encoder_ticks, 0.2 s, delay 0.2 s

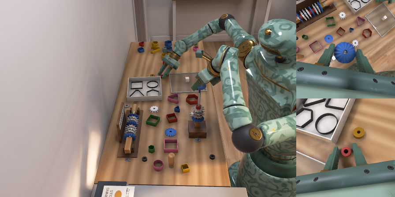R joints 63 103 -77 96 -44 29 -71, 482 -569 18, 67 22 -70, 32 -95 0, 34. L joints 110 14 -58 113 122 -111 -108, 447 -58 278, 25 -50 -83, -89 -46 1, 54. Torso joints 177. Base. Camera 818 816 937, -13 -78 -61, -97 22 -6
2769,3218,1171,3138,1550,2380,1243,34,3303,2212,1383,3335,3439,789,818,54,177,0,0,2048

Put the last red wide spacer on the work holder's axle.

2773,3218,1162,3142,1560,2366,1235,0,3270,2211,1370,3354,3399,800,817,44,177,0,0,2048
